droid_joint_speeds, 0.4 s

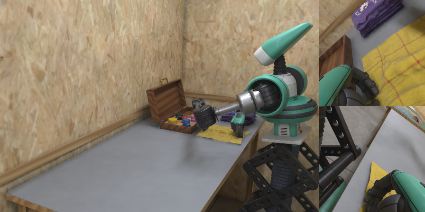R joints 58 67 -78 137 84 -53 -32, 253 -78 14, -10 -1 -100, -9 100 0, 0, tips 14 44 122, 23 55 124, 5 55 123, -10 43 56, -22 42 51. L joints 72 30 -80 94 81 -50 -24, 478 -48 14, 2 -4 -100, -17 98 -5, 6, tips 16 -39 122, 23 -61 124, 6 -59 124, -10 -40 64, -21 -39 58. Torso joints 226. Base. Camera -377 1721 690, 54 -80 -26, -82 -57 2

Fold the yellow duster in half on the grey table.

[0.00, 0.00, 0.00, 0.00, 0.00, 0.00, 0.00, 1.00, 0.000, 0.000, 0.000, 0.000, 0.000, 0.000, 0.000, 0.000, 0.000, 0.000, 0.000, 0.000, 0.000, 0.000, 0.000, 0.00, -0.01, 0.00, -0.01, 0.00, -0.01, -0.01, 1.00, 0.004, -0.033, -0.016, -0.002, 0.019, -0.007, -0.003, 0.022, -0.007, 0.000, 0.000, -0.006, 0.002, -0.003, -0.003, 0.000, 0.000, 0.000, 0.000]
